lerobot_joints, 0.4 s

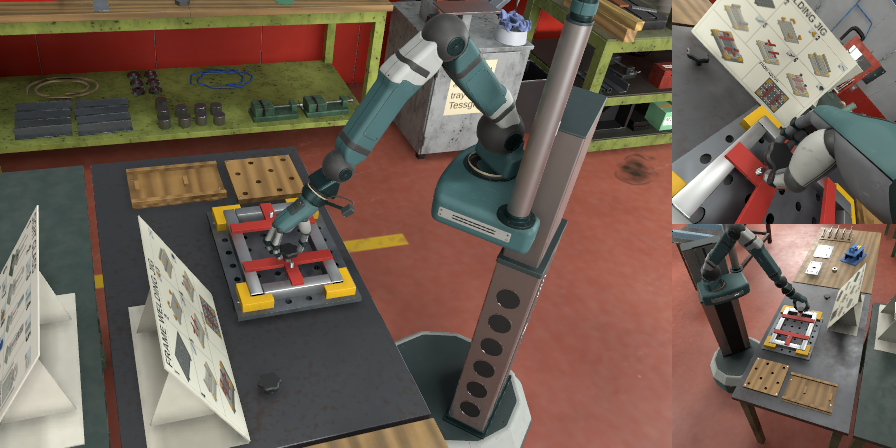R joints -53 34 115 -6 0, 379 446 126, 0 0 -100, 61 79 0, 39, tips 15 19 124, 24 72 125, 6 73 125. Torso joints 696. Base. Camera -226 1548 1196, 32 -72 -61, -87 -48 10
{"j1.pos": -52.8, "j2.pos": 34.0, "j3.pos": 115.2, "j4.pos": -6.3, "j5.pos": 0.3, "grip.pos": 40, "thumb_x.pos": 14.6, "thumb_y.pos": 18.7, "thumb_z.pos": 124.2, "index_x.pos": 24.2, "index_y.pos": 71.7, "index_z.pos": 125.3, "middle_x.pos": 5.6, "middle_y.pos": 73.2, "middle_z.pos": 125.2, "t1.pos": 695.5, "forward.pos": 0.0, "left.pos": 0.0, "turn_left.pos": 0.0}

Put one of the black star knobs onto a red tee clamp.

{"j1.pos": -52.9, "j2.pos": 33.5, "j3.pos": 117.4, "j4.pos": -7.8, "j5.pos": 0.4, "grip.pos": 25, "thumb_x.pos": 16.3, "thumb_y.pos": 47.6, "thumb_z.pos": 116.2, "index_x.pos": 22.0, "index_y.pos": 57.5, "index_z.pos": 121.5, "middle_x.pos": 5.4, "middle_y.pos": 57.6, "middle_z.pos": 120.2, "t1.pos": 695.6, "forward.pos": -0.1, "left.pos": 0.0, "turn_left.pos": 0.0}
